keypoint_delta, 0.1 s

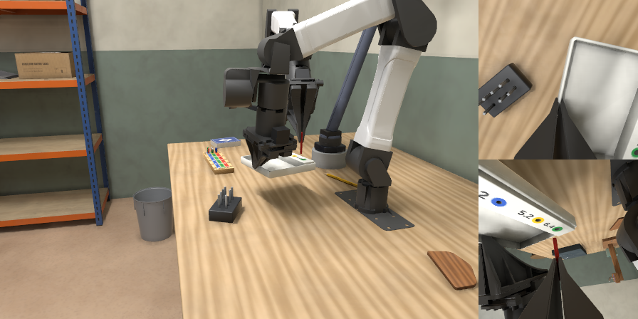R 133 198 799, -1 67 -74, 100 -1 -2, 3. L 33 250 775, -6 99 15, 90 -1 44, 2. Camera 342, 0 30 95, 100 1 0

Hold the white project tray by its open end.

R500502500505499499496499499 L500500500496500498504500502
